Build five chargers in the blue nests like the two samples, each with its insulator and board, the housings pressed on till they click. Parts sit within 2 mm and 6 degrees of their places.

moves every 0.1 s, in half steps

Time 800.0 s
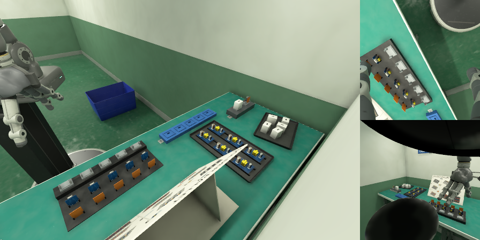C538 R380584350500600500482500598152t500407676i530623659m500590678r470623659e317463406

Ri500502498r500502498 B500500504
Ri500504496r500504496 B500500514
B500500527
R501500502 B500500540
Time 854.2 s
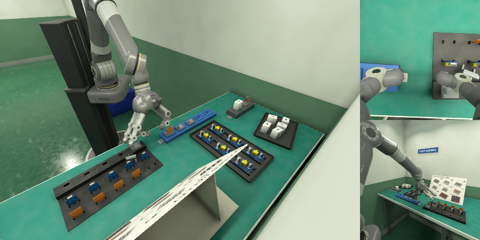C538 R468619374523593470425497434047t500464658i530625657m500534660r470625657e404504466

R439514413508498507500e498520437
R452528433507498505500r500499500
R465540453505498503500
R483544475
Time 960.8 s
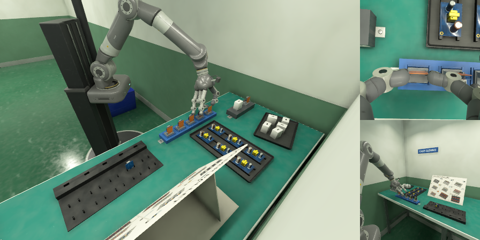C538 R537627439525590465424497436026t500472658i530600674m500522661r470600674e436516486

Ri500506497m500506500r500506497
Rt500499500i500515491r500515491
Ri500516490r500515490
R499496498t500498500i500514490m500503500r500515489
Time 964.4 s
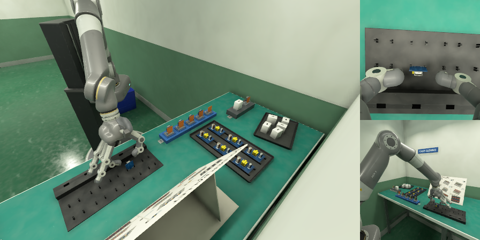C538 R445630348519595475426497433044t500465658i530619662m500532660r470625657e402512444

R498516501
R498520501t500506500m500495500
R500518500t500506500m500495500
R500512500m500495500
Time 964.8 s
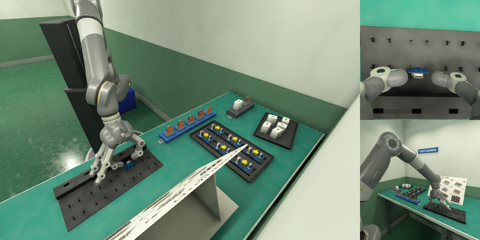C538 R445634348519595475426497433032t500471658i530621660m500526660r470625657e403513443

Rt500503500m500495500
Rt500503500m500495501
Rm500495500
Rt500504499m500495500
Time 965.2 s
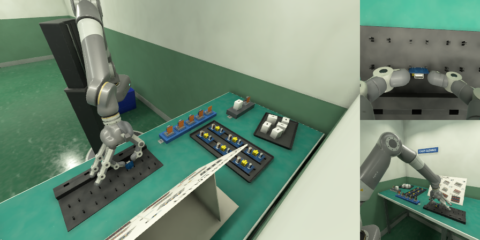C538 R445634348519595475426497433025t500473659i530621660m500521660r470625657e403514442

Rt500501500m500498500
Rt500501498i500502498m500497498r500498502
Rt500502498i500498501m500495497r500493506
R500496500i500495504r500493506
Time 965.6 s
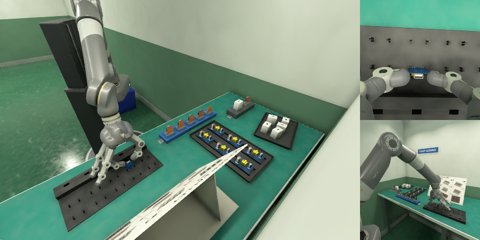C538 R445634348519595475426497433024t500473658i530618663m500521660r470621660e403514442

R500474500t500504499i500494504m500494498r500492506
R501446502i500497502r500492506
R504424505t500504498i500499501r500492506
R510416510i500501499r500492505
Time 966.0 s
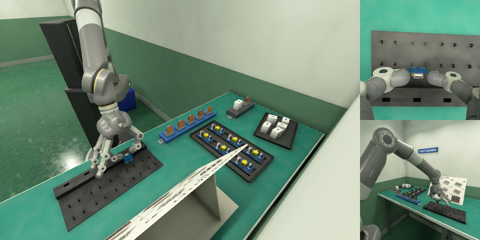C538 R446621349519595474426497433024t500473658i530609669m500521661r470612667e402510447

R535426534501500502500r500492505
R560444559502502503500r500492505
R578470578501502504500r500492504
R586490585501500504500
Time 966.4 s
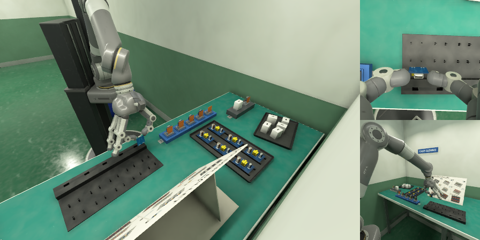C538 R459611363517595474425496434024t500473658i530606671m500521661r470601673e403506458

R588500588501500504500
R588502588501500504500
R586502588501500504500
R584500586502502503500e522500521
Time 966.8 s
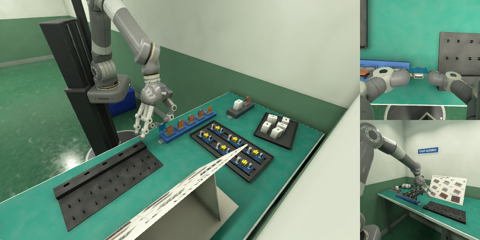C538 R478611382514596475425493434024t500473658i530606672m500521661r470600673e408505466

R587498587502502503500
R587500587501500504500
R588502588501500504500
R586500588501500504500
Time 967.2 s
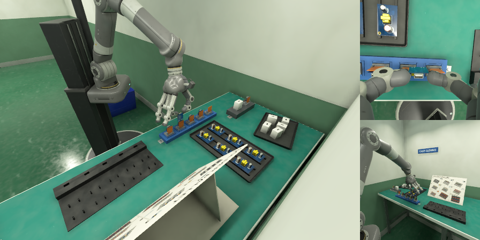C538 R498611401510596475424492435024t500473658i530606672m500521661r470600673e415506471

R586500588
R587500587502500503500
R587500587
R584502586500500503500
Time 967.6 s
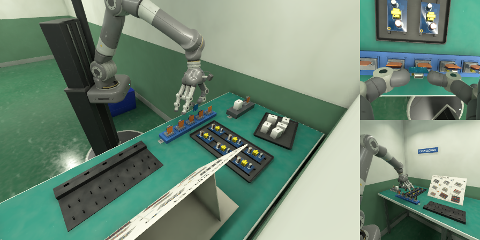C538 R517611421508597476424490435024t500473658i530606672m500521661r470600673e426510476

R579500580500500503500
R576502575501500502500
R564508564501500502500e543530512
R550514553e536526507
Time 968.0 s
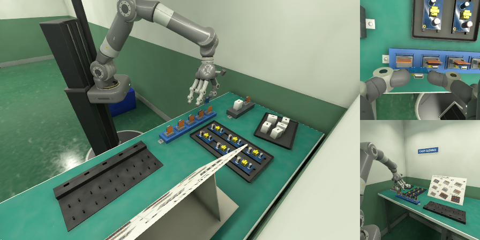C538 R533612437505597476424488436024t500473658i530606672m500521661r470600673e437517480

R532522533
R517528515
R507518505
hold
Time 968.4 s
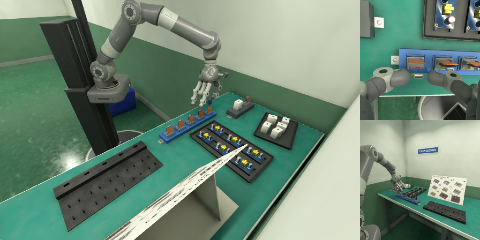C538 R536617440506597476424489436024t500473658i530606672m500521661r470600673e441520481

hold
R500500500
R500504500500502500500
R502514499497502500500
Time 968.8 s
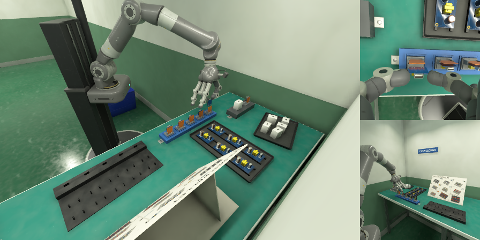C538 R536617440506597476424489436024t500473658i530606672m500521661r470600673e441520481

R503524500493502501500
R503526500
R500520500
R499512498
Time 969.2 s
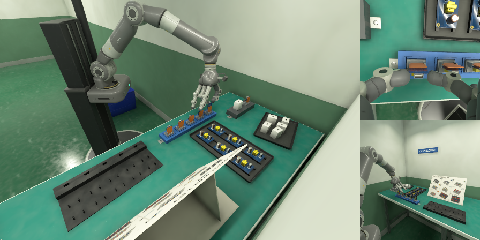C538 R536622440505596473423487437024t500473658i530606672m500521661r470600673e443521482

R500508500
R501506502
R500504500
R501504502
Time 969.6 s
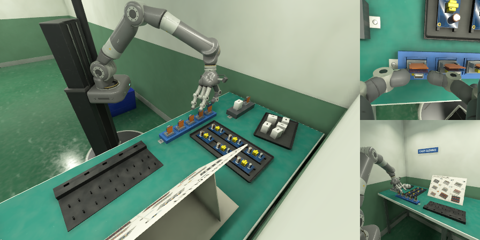C538 R537624440505596473423487437024t500473658i530606672m500521661r470600673e444522482

R501504502
R501504502t500503499m500493496
R500504500
hold
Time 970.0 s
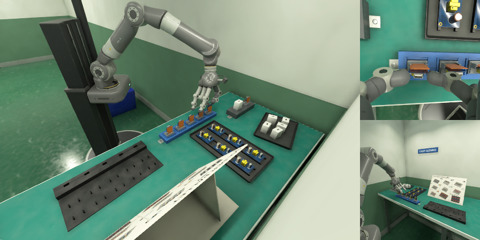C538 R537625440505596473423487437024t500473659i530606672m500520660r470600673e444522482

hold
hold
R497482500
R496466501
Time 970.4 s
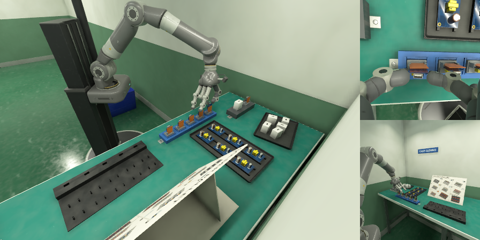C538 R537622440505596473423487437024t500473659i530606672m500520660r470600673e443522482

R496462501
R497470500
R500482500
hold
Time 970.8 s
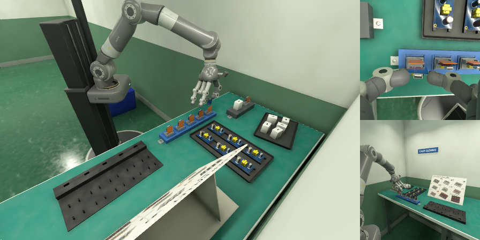C538 R536617441505596473423487437024t500473659i530606672m500520660r470600673e441520483

hold
hold
R500514497503498495500
R500526497507496492500
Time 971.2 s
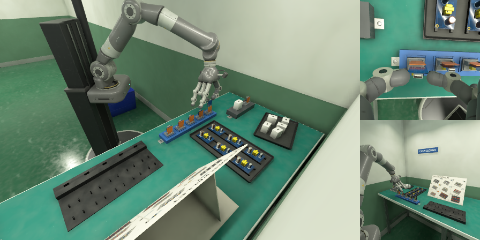C538 R536619440508596475424489436024t500473659i530606672m500520660r470600673e441519482

R499524498503498498500t500504498m500495498
R500516500495500504500
R501514502
R500512500
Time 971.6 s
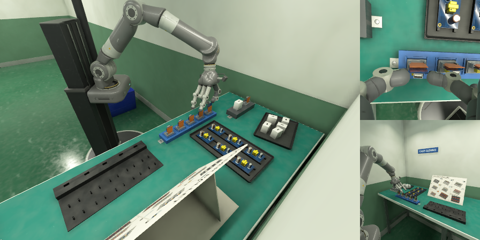C538 R536623440507596474424488436024t500473659i530606672m500520660r470600673e442521482

R499506498
R500504500
R501504502
R501504502
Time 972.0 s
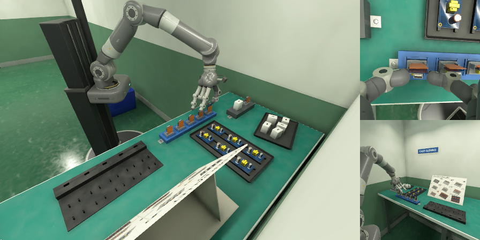C538 R536624440507596474424488436024t500473659i530606672m500520660r470600673e443521482

R501502502
R501500502
R500502500503500498500
R499504498505500493500
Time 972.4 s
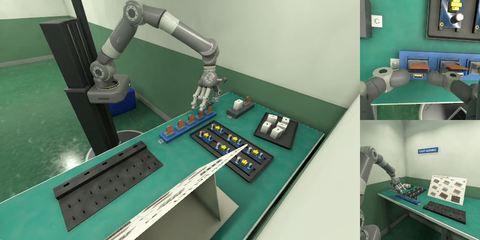C538 R537624441508596475424490436024t500473659i530606672m500520660r470600673e443521482

R499502498503500495500
R500498500
hold
hold
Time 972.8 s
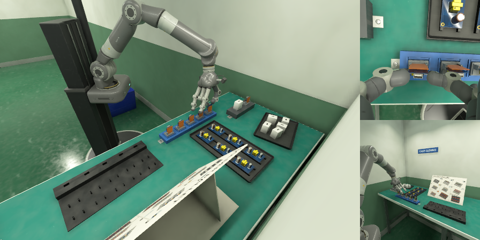C538 R537624440510597476424492436024t500473659i530606672m500520660r470600673e442520481

R498506497506500495500
R495510497508500491500
R493508495507500492500
R497504500505500493500
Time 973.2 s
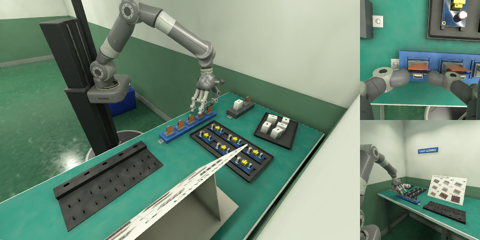C538 R536626440515597481424499435024t500473659i530606672m500520660r470600673e439519479

R500502500
hold
hold
Ri500504497m500496499
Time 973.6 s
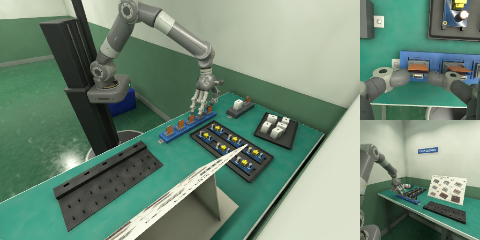C538 R536626440516597481424500435024t500473659i530606672m500520660r470600673e439518478

R500498500t500501500i500501499m500499500
Rt500499500i500501500m500501500
Rt500497500m500502500
Rt500496500m500504500
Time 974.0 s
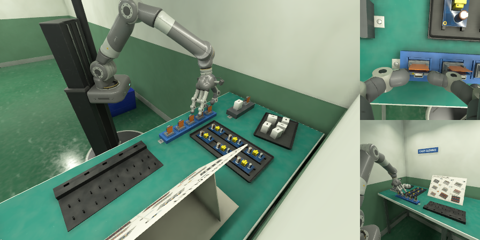C538 R536626440516597481424500435027t500472659i530605672m500522660r470600673e439518478

Rt500498500i500508494m500505500r500509495
Ri500513491r500514492
R499496498t500501499i500513490r500515491
R499480498i500511491r500513491
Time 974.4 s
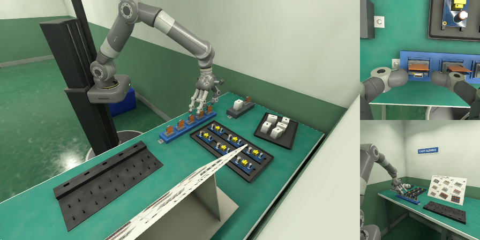C538 R536625440516597481424500435032t500470658i530617664m500526660r470614665e439518478

R500460500i500505496r500511492
R500446500t500501500r500509493
R500442500i500505496e482488497
R500450500i500505496
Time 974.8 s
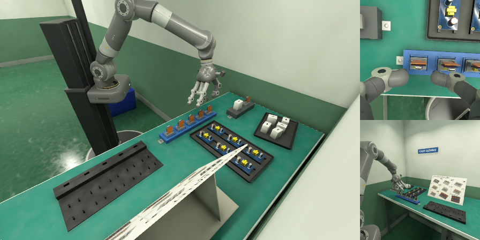C538 R536614440516597481424500435031t500471658i530622660m500526660r470624658e435516479

R500462500r500501499
R501480502
R500494500i500502498
hold
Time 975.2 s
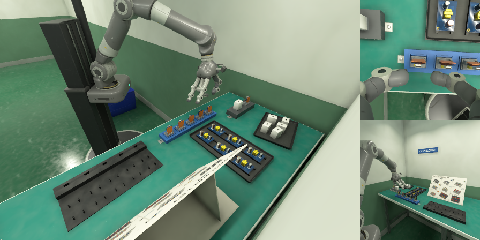C538 R536610440516597481424500435031t500471658i530622659m500526660r470624657e434515479

Ri500503497
hold
Rt500493508m500508507
Rt500476517m500527517
Rt500453520m500550519
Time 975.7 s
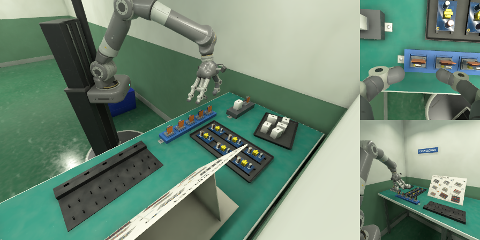C538 R536610440516597481424500435061t500458670i530622659m500543674r470624657e434515479

Rt500448512m500554510
hold
Rt500480498m500517497
Rt500489496
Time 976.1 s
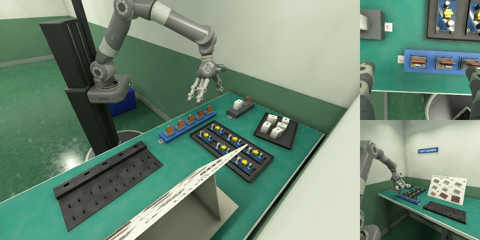C538 R536610440516597481424500435152t500412678i530622659m500589679r470624657e434515479

Rt500494498
R500496500t500500498i500502498m500497499
R500476500t500510499m500488500
R500452500
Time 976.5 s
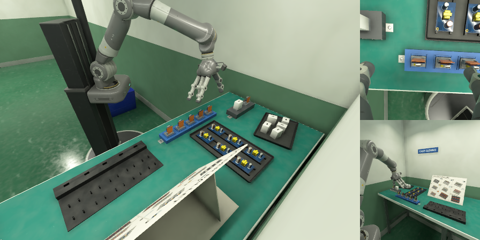C538 R536606440516597481424500435143t500415676i530621660m500582679r470624657e433514479

R500430500t500510500i500503497m500489500
R500418500t500508500m500489500
R500404500t500508500m500489500
R500394500t500506500m500489500
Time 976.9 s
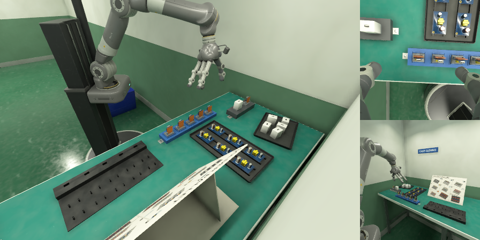C538 R536587440516597481424500435120t500425676i530621661m500568678r470624657e430512480

R500390500t500506499m500489499
R500392500t500507500m500489500
R500402500t500508500m500488500
R502414499t500509500m500488500
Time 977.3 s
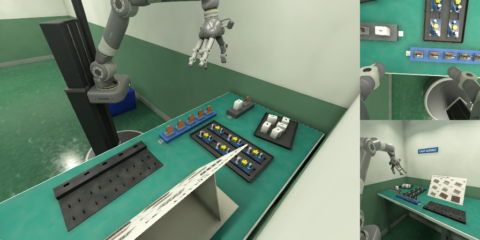C538 R536563440516597481424500435099t500433676i530621661m500555678r470624657e431512480

R502432499t500509500m500488500
R502448499t500509500m500488500
R500470500t500509499m500495500
Rt500509500m500495500
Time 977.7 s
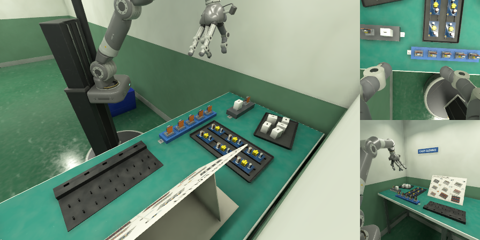C538 R536553440516597481424500435078t500443676i530621661m500544678r470624657e434515480

Rt500509500m500497500
Rt500511500
Rt500511500
Rt500502499i500503497m500494499r500498501
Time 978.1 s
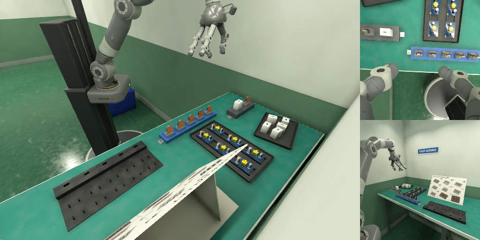C538 R536554440516597481424500435064t500454676i530621661m500541678r470624657e434515480

Rt500502500i500504496m500499500r500500499
Rt500502500m500498500r500501500 B504500500
Rt500506499i500502498m500495499r500498502 B513500500
Rt500501500i500505496m500501500r500501500 B524500500
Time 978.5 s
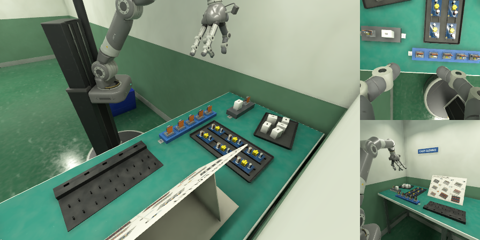C538 R539553440516597481424500436056t500456676i530619662m500536677r470623658e436515480

Rt500502500m500503500 B535500500
Ri500505496 B544500501
Ri500504496 B551500501
Ri500502498 B556500500
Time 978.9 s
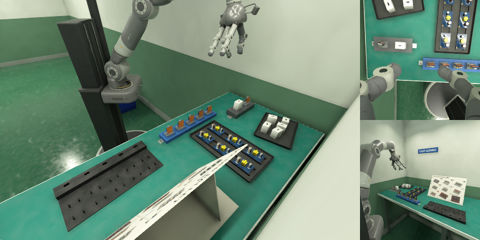C538 R560554440516597481424500435059t500457676i530624658m500540678r470625657e455515480

B561500500
B565500500
B566500500
B564500500
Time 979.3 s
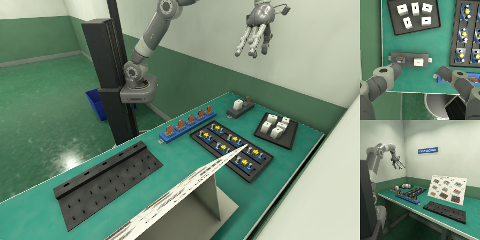C538 R589554440516597481424500435059t500457676i530625657m500540678r470625657e484515480

B561500500
B556500500
B549500500
B541500500
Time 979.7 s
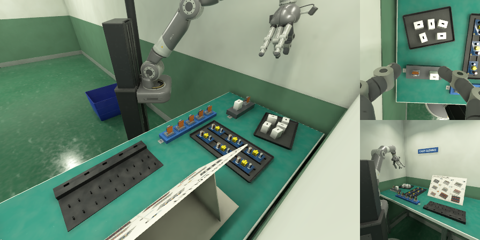C538 R613554440515597481424500435059t500457676i530625657m500540678r470625657e509515480

B532500500
B521500500
B511500500
hold
